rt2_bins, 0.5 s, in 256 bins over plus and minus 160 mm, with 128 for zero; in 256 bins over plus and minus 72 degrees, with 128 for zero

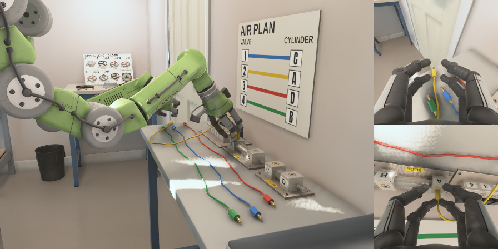R 646 3 65, 55 9 -83, -19 98 -1, 27, tips 18 -21 146, 18 21 146, -18 13 147, -18 -4 147. L 533 381 68, 48 72 -51, 83 -55 0, 20, tips 18 18 146, 18 -18 147, -18 -18 147, -18 18 147. Base. Camera 253 -830 321, 27 93 -24, 96 -28 -1

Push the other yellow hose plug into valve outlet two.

0 128 128 128 128 128 128 201 128 128 128 128 128 128 128 128 128 128 128 128 132 137 102 129 128 133 214 128 128 128 128 128 128 128 128 128 128 128 128 128 128 128
